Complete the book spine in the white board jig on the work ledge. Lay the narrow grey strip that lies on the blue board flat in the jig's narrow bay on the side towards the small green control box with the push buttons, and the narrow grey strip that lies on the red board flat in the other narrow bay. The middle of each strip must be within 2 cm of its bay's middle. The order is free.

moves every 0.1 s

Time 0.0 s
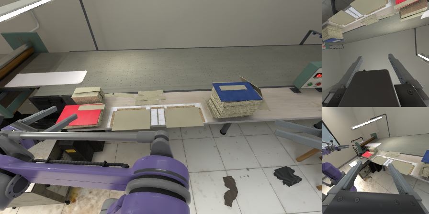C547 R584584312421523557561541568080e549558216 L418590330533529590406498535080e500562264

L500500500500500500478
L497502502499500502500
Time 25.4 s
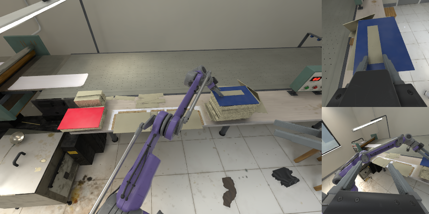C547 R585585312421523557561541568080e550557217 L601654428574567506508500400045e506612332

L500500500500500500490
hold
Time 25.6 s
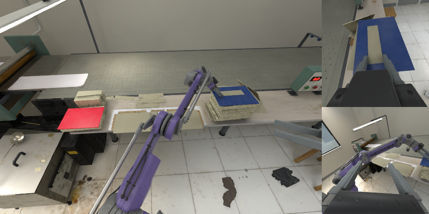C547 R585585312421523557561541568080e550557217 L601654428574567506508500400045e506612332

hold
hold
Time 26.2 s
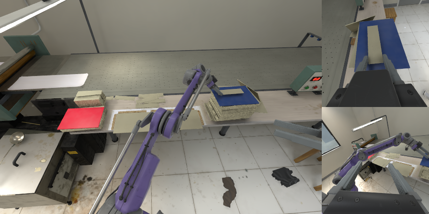C547 R585585312421523557561541568080e550557217 L597649427574567508511500401045e504605330

L471486487500488500500
L463490484500484501500
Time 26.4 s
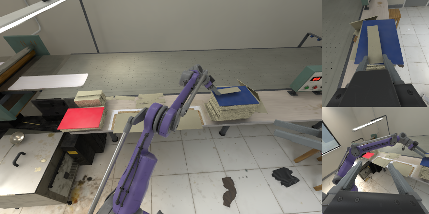C547 R585585312421523557561541568080e550557217 L592647425573567514518500402045e501592323

L457494482499482501500
L454498481499481501500
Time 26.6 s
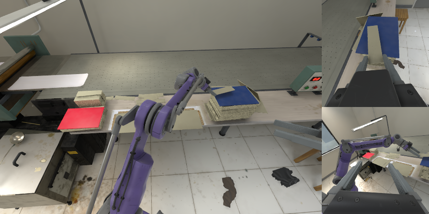C547 R585585312421523557561541568080e550557217 L581645420570567525535499406045e496580315

L453500480500481501500
L453502480500481501500
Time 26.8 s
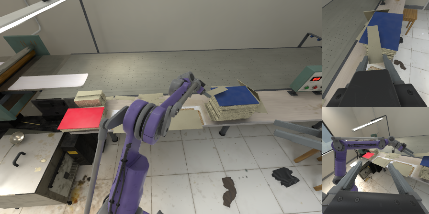C547 R585585312421523557561541568080e550557217 L571646415565567535548500412045e491572306

L453505481499480501500
L453507481499480500500
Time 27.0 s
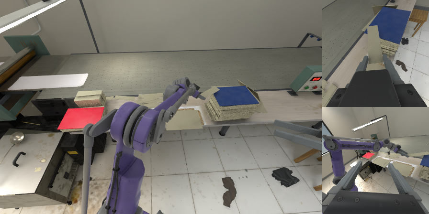C547 R585585312421523557561541568080e550557217 L561647411559568544560499420045e487566298

L452508481500480500500
L452510480500480501500
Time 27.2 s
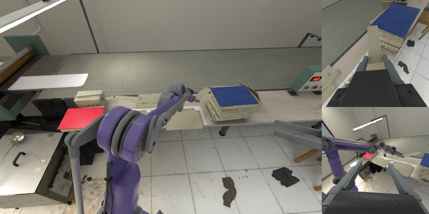C547 R585585312421523557561541568080e550557217 L550649407552567552571499430045e484562291

L453513480500480501500
L454515481500480501500
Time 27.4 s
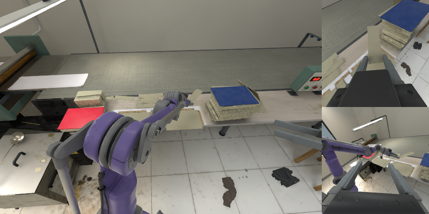C547 R585585312421523557561541568080e550557217 L540652402544567560581500441045e481559285

L454518482499480501500
L455521481499480501500
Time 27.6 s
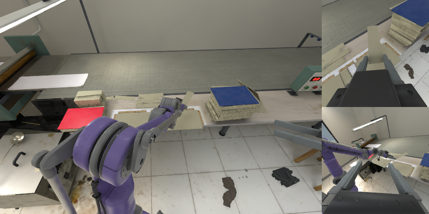C547 R585585312421523557561541568080e550557217 L531656398535568565588500453045e479558281

L456523481499480501500
L458527482500480501500
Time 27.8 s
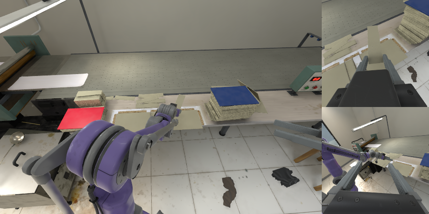C547 R585585312421523557561541568080e550557217 L521661394525568569594500467045e478557278

L461531484500480500500
L465536486499480500500
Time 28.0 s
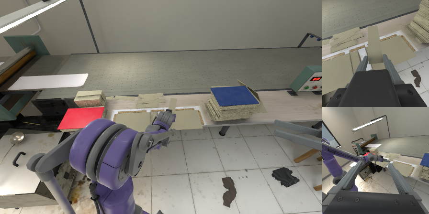C547 R585585312421523557561541568080e550557217 L513668391515568572598499480045e479557279

L468540487499480501500
L475543489499483501500
